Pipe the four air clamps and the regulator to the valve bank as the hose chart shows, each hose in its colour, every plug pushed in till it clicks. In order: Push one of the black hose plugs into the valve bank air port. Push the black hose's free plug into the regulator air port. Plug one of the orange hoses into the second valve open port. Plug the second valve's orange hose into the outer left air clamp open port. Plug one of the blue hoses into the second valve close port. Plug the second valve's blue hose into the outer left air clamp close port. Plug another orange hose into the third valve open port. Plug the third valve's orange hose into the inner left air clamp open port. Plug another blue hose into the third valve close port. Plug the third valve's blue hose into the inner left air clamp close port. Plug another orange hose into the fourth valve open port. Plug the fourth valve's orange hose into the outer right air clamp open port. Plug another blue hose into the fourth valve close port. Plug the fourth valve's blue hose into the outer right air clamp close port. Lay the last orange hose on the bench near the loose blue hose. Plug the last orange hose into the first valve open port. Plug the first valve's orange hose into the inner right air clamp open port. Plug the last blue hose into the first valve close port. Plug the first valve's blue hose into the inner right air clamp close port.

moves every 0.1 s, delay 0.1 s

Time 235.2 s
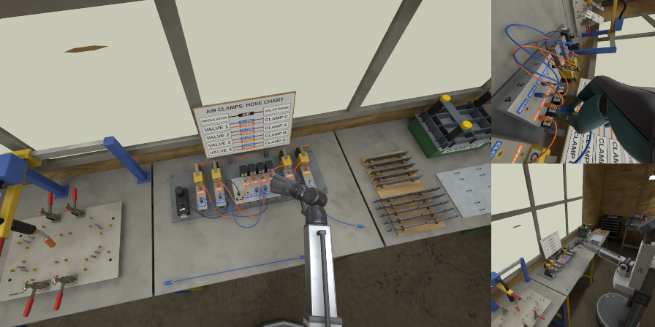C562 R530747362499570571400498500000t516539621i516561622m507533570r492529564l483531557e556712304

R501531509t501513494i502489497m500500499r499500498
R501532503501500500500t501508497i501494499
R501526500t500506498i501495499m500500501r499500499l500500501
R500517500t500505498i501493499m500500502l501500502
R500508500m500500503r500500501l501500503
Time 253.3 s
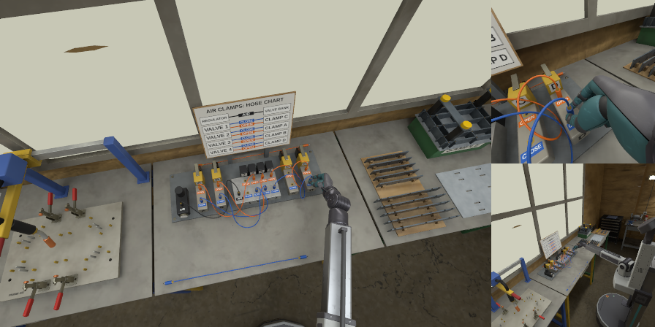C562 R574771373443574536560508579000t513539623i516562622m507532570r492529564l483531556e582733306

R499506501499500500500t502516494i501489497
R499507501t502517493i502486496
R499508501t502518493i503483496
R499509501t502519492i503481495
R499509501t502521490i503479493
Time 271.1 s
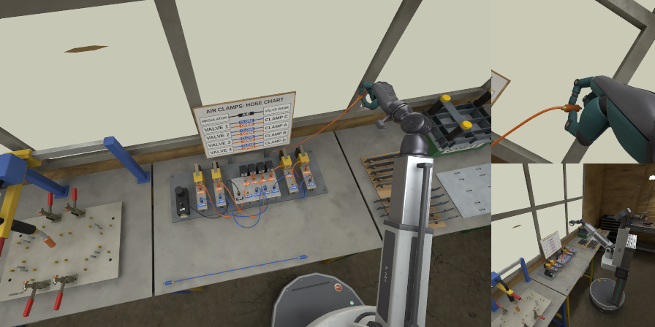C562 R605666413467572561486432572000t517537605i527557604m507533570r492529564l483531556e625660341

R505450486515500504500t505510492i495489493
R505450486515500504500
R504449486516500504500i497489493
R503450485516500504500i502491495
R503450485515500504500
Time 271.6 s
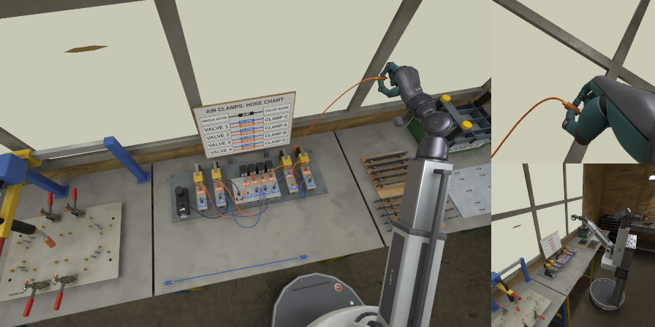C562 R607638405464550579490414550000t521536604i521559604m507533570r492529564l483531556e627649332

R504451485515500504500t500510493i500489493
R502454480515500504500i502490494
R500459472514500504500
R498472465509499503500
R496484461
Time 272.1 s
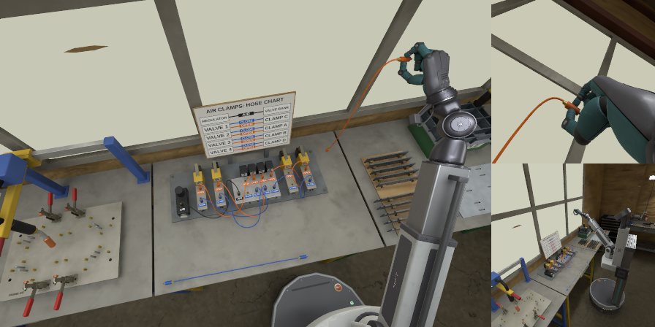C562 R608613393462527589495404527000t521537603i519559605m507533570r492529564l483531556e627641321

R495492466
R496496473
R497498482t499508495
R499500490t499504497i501494496
R499500496t498503498i500495497
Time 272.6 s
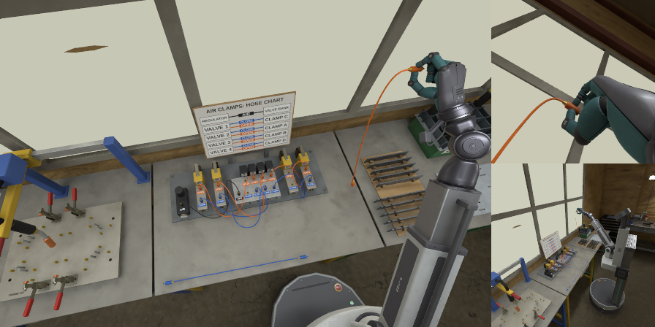C562 R605609377462525589495403525000t521536603i519559605m507533570r492529564l483531556e625640309

hold
Ri501494497
hold
hold
hold
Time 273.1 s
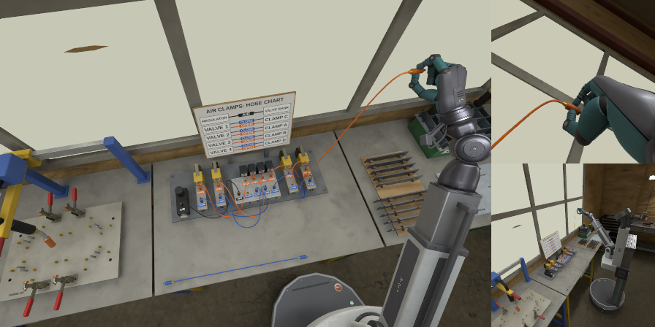C562 R605609376461525589495403525000t519536603i519560605m507533570r492529564l483531556e625640308

R500501502
R500501503
hold
hold
hold
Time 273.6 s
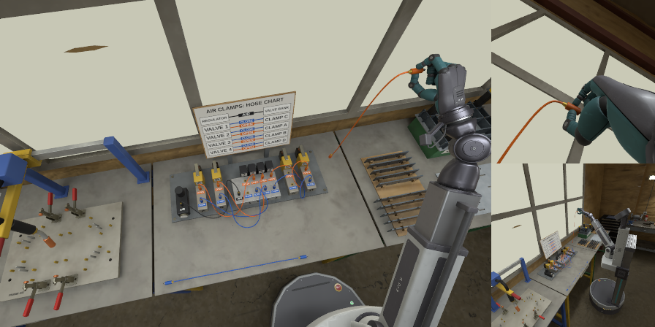C562 R605609377461525589495403525000t519536603i519560605m507533570r492529564l483531556e625640309

hold
hold
B497504500
B492510500
B486517500
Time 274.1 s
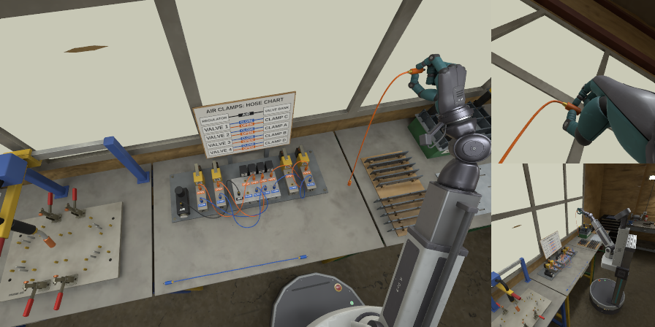C562 R605609377461525589495403525000t519536603i519560605m507533570r492529564l483531556e623640307

R498499498 B481523500
B477528500
B474532501
B471537501
B467541500
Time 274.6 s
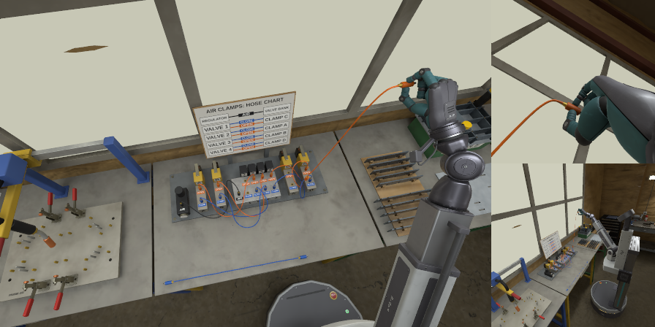C562 R592609362461525589495403525000t519536603i519560605m507533570r492529564l483531556e610640292

Rt499503498i501493496 B465543500
B464545501
B464546501
B463547500
B463545500
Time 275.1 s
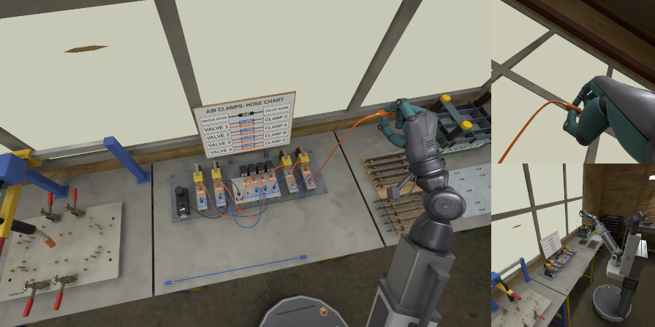C562 R572609339461525589495403525000t518536604i519560605m507533570r492529564l483531556e590640268

B464543500
B467541501
B470538501
B473534500
B477528500
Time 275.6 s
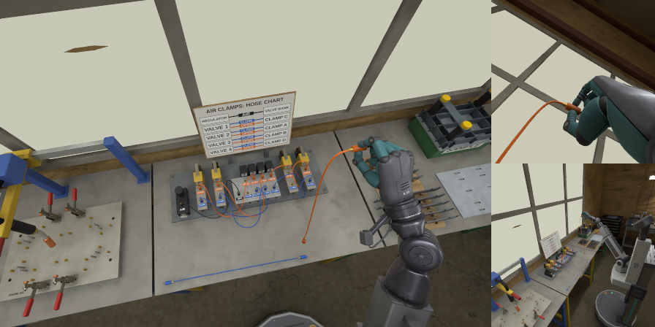C562 R553609317461525589495403525000t518536604i519560605m507533570r492529564l483531556e573640247

B482523500
B486517500
B491511500
hold
hold
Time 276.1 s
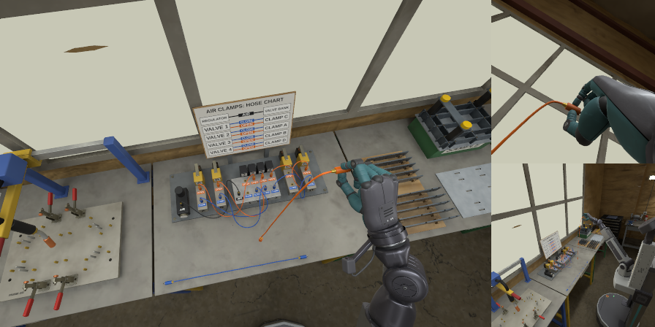C562 R546609307461525589495403525000t518536604i519560605m507533570r492529564l483531556e566640240

hold
hold
hold
hold
hold
